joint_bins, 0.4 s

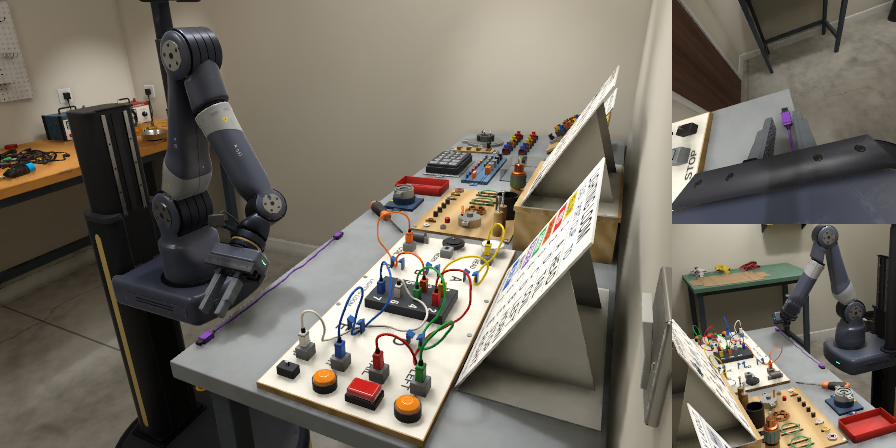R joints 8 24 123 -74 57 -40, 335 -220 50, -1 -82 -58, -100 1 0, 27. Torso joints 440. Base. Camera 924 -781 511, -46 81 -37, 88 48 -6

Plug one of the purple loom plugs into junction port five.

128 129 129 126 128 130 63 128 128 128 128
